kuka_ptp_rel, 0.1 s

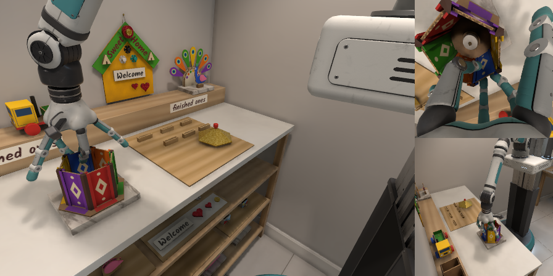R joints -21 65 78 -4 34 37, 646 217 116, 6 -2 -100, 97 -21 6, 25, tips 0 -20 146, 106 -34 135, 13 17 146, -12 16 146, -105 -34 135. Torso joints 885. Base. Camera 138 480 435, 43 -78 -46, -86 -51 6

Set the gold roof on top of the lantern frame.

PTP_REL {A1 -0.02, A2 -0.63, A3 0.38, A4 0.02, A5 0.24, A6 -0.01}
GRIP(26.8)
SET_thumb({thumb_x 0.0, thumb_y -1.8, thumb_z 0.0})
SET_index({index_x 1.3, index_y -0.7, index_z -1.1})
SET_middle({middle_x 0.9, middle_y 1.1, middle_z -0.1})
SET_ring({ring_x -1.1, ring_y 1.6, ring_z -0.3})
